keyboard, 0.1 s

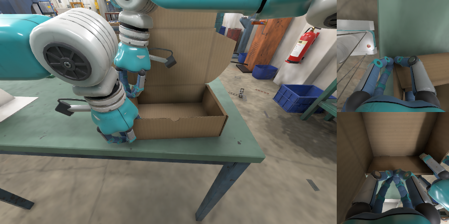R -104 181 299, -24 97 -1, -65 -17 -74, 1, tips 0 -7 123, 7 0 123, 0 7 123, -8 0 123. L -105 248 201, -1 98 17, -72 -13 68, 6, tips 0 13 122, 7 0 123, 0 -6 124, -15 0 123. Base. Head 0 40. Camera 269, 0 64 77, 100 0 0

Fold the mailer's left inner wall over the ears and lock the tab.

R> f1 x1 L> x6
